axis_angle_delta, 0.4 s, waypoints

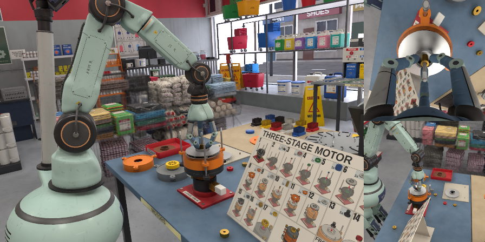R 374 -86 998, 0 0 -100, 100 0 0, 26, tips 0 -21 146, 18 11 146, -18 10 146. Base. Camera -186 -898 1327, 50 83 -24, 85 -53 -8

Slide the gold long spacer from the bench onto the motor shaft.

position: 0.0 0.0 0.3; gripper: 3.1; thumb: 0.0 -0.2 0.1; index: 0.2 0.1 0.1; middle: -0.1 0.1 0.0
base: 0.0 0.0 0.0
